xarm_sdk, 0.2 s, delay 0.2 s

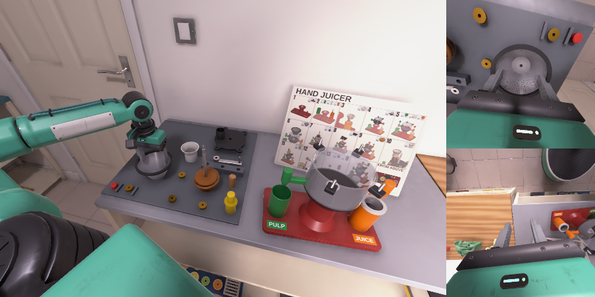R 545 -389 362, 0 0 -100, -50 87 0, 43. L 394 550 80, 0 0 -100, -38 92 0, 76. Base. Head 36 40. Camera 122 51 565, 62 45 -64, 59 -81 0
right.set_servo_cartesian([545.2, -389.0, 361.9, 179.9, -0.1, -150.2])
right.set_gripper_position(329)
left.set_servo_cartesian([394.4, 550.2, 80.4, -179.8, 0.1, -157.6])
left.set_gripper_position(591)
base.move(0.0, 0.0, 0.0)
head.move(36.1, 40.0)

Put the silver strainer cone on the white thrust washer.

left.set_servo_cartesian([394.1, 550.3, 78.9, -180.3, -0.1, -157.6])
left.set_gripper_position(784)
base.move(0.0, 0.1, 0.0)
head.move(36.0, 40.0)
